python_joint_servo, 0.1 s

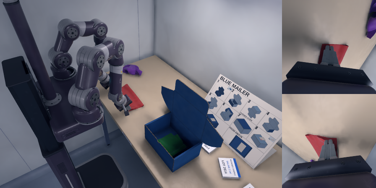R joints -32 33 54 107 2 -44 -60, 339 -22 25, 43 24 -87, -90 6 -43, 2. L joints 3 33 57 109 0 -49 -93, 360 206 22, 50 3 -87, 87 -1 50, 2. Torso joints 812. Base. Camera -64 -870 951, 38 65 -66, 85 -53 -3
right.servo_j([-0.553, 0.579, 0.948, 1.866, 0.031, -0.770, -1.040])
right.gripper.move(0.002)
left.servo_j([0.055, 0.571, 1.001, 1.904, 0.001, -0.855, -1.632])
left.gripper.move(0.002)
torso.move(0.812)
base.move(0.000, 0.000, 0.000)

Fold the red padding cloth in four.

right.servo_j([-0.551, 0.578, 0.947, 1.868, 0.030, -0.768, -1.041])
right.gripper.move(0.013)
left.servo_j([0.054, 0.570, 1.000, 1.905, 0.001, -0.853, -1.630])
left.gripper.move(0.013)
